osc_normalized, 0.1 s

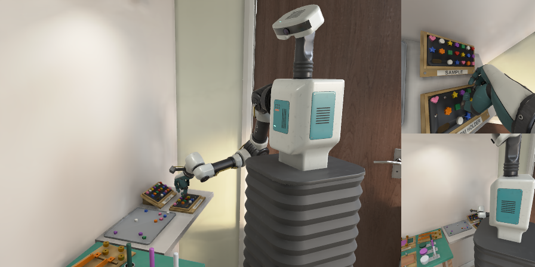R 277 -494 863, 1 -4 -100, 17 -98 4, 11, tips 17 28 107, 17 65 108, 7 43 74, -10 41 66, -22 39 60. Base. Camera 693 866 1445, -35 -92 -19, -93 36 0

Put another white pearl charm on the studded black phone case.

[0.097, 0.104, -0.004, -0.005, -0.004, 0.110, 0.77, 0.000, 0.000, 0.000, 0.000, 0.000, 0.000, 0.000, 0.000, 0.000, 0.000, 0.000, 0.000, 0.000, 0.000, 0.000, 0.000, 0.000, 0.000]
